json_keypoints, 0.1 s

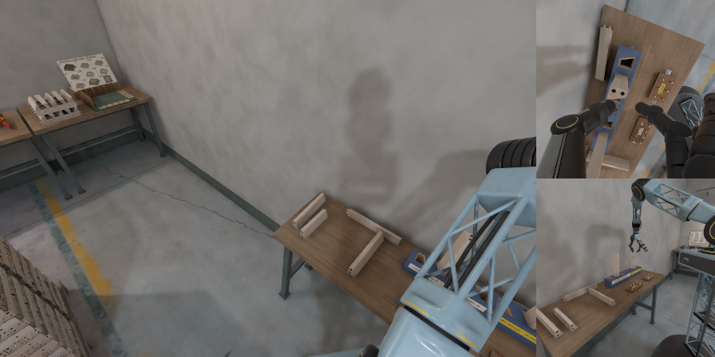R 231 -764 287, 1 0 -100, -82 58 -1, 32, tips 0 -29 176, 30 123 158, 0 26 178, -30 123 158. Base. Camera 25 191 1021, 76 -10 -64, -13 -99 0
{"arm": {"points": [230.2, -764.4, 407.4, 252.3, -779.3, 287.6, 210.0, -749.3, 287.2], "thumb": [0.0, -28.7, 176.1], "index": [30.3, 123.1, 158.1], "middle": [0.0, 26.5, 178.1], "ring": [-30.3, 123.4, 157.8]}, "base": [0.0, 0.0, 0.000]}

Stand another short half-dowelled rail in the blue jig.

{"arm": {"points": [264.1, -704.9, 386.1, 295.0, -714.8, 266.7, 237.1, -696.2, 265.6], "thumb": [0.0, -33.2, 175.9], "index": [30.3, 124.4, 156.8], "middle": [0.0, 30.6, 178.0], "ring": [-30.3, 124.7, 156.4]}}
